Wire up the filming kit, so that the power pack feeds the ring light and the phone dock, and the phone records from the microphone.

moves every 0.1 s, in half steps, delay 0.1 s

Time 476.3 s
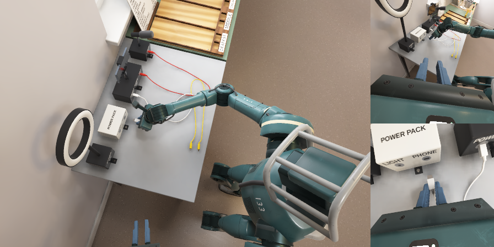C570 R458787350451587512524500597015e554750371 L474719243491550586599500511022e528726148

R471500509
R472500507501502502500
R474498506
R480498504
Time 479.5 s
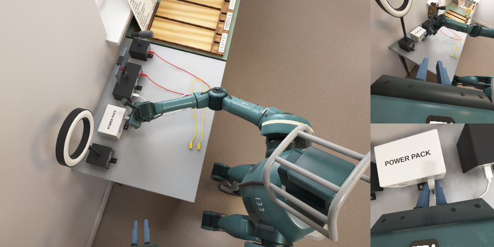C570 R446787353451586513525500597015e546747364 L474719243491550586599500511022e528726149

R504500499499500498511
hold
hold
hold
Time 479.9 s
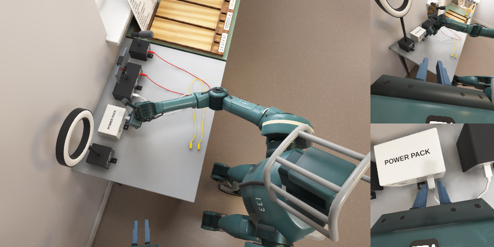C570 R446787353451586512525500597026e546747365 L474719243491550586599500511022e528726149

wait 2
R515488496
R529474491
R544462487500496500500
R554456484500490500500
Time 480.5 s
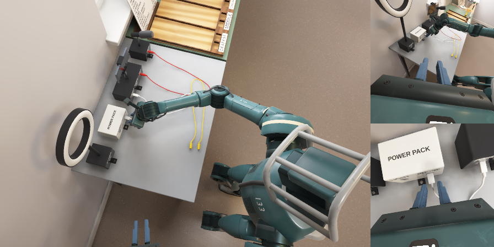C570 R452782351451586512523500597026e549747369 L474719243491550586599500511022e528726149

R569456479499480498500
R580458475499468498506
R578466474499462498500
R569478474500460497500e551502536
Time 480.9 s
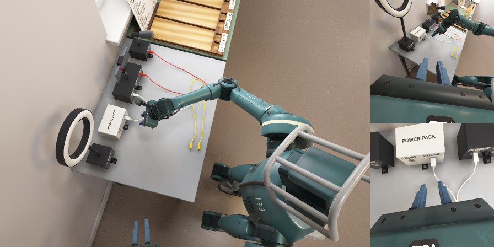C570 R465774348449586504507500600032e557746376 L474719243491550586599500511022e528726149

R559490474500460497500
R553498474499460498500
R552500475500460500500
R552500475500460500500
